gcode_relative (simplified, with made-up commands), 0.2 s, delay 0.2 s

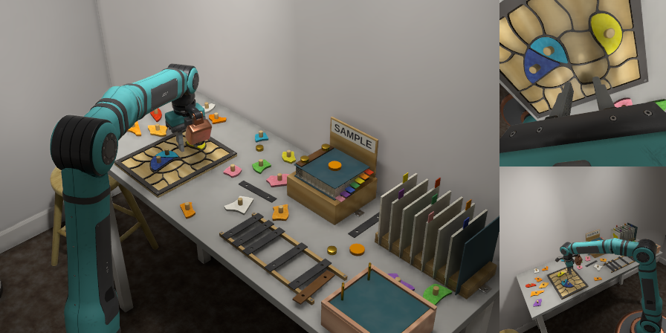R 654 335 69, 0 0 -100, 97 -22 0, 36. Base. Camera -379 -1063 1212, 55 60 -58, 72 -70 -4

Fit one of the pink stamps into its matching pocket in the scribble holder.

G91 G1 X17.1 Y-38.5 Z-2.9 A-0.3 B0.2 C1.0 S35.6
